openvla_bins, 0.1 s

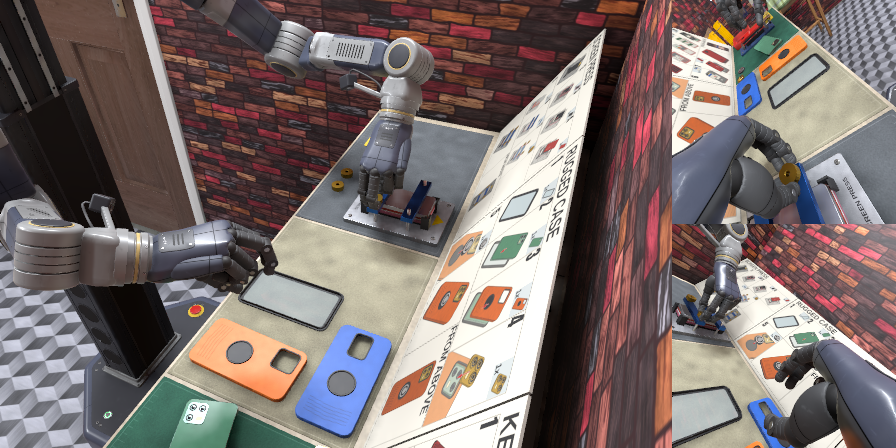R -116 67 679, 53 53 66, 80 -58 -18, 37, tips 15 20 125, 24 73 125, 6 73 125, -10 40 66, -21 39 59. L 72 -50 916, 4 75 65, 40 -61 68, 18, tips 15 -29 124, 25 -62 126, 6 -62 125, -10 -43 56, -22 -42 51. Base. Camera 635, -3 -75 -66

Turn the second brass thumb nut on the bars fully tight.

128 128 128 128 128 128 99 128 128 128 128 128 128 128 128 128 128 128 128 128 128 128 128 128 128 129 157 153 8 128 128 128 128 128 128 128 128 128 128 128 128 128 128 128 128 128 128
